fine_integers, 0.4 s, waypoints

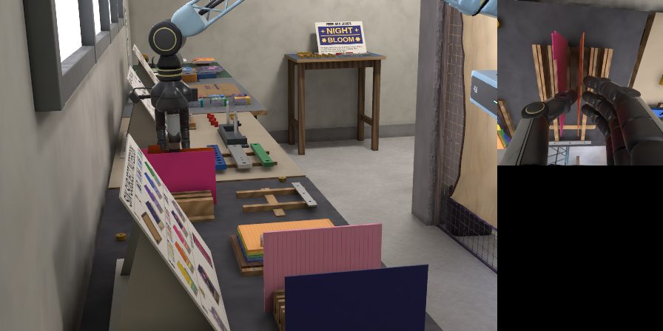R 920 30 151, 1 -5 -100, 25 -97 5, 7, tips 0 -16 176, 30 14 178, 0 14 178, -30 14 178. Camera 561 1594 526, 11 -96 -26, -99 -10 -2
92000,3010,15139,30686,3853,25,658,0,-1591,17592,3034,1377,17818,0,1397,17818,-3034,1406,17804

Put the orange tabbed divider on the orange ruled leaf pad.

92009,3019,15487,30684,3853,29,0,0,-855,17504,3034,724,17827,0,744,17825,-3034,786,17812
